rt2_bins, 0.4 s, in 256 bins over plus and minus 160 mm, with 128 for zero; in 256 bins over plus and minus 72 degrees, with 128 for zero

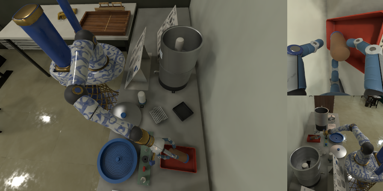R 576 -503 813, 80 -23 -56, -41 47 -78, 59, tips 0 -38 146, 33 18 147, -32 18 147. Camera 478 -576 1593, -11 48 -87, 99 10 -7

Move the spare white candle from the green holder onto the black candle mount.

0 99 162 164 133 145 129 72 128 117 128 138 134 128 118 134 128
